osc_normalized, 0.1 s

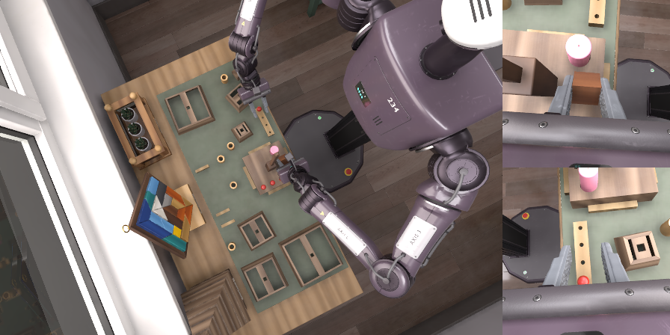R 338 -210 120, 0 63 -78, 100 -1 -1, 37. L 338 -3 89, 0 -57 -82, -100 0 0, 31. Base. Camera 520 84 1191, -5 -11 -99, -90 44 0

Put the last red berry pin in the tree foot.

[-0.027, -0.070, -0.026, -0.041, 0.002, -0.001, 0.33, 0.000, 0.000, 0.000, 0.000, 0.000, 0.000, 1.00, 0.000, 0.000, 0.000]
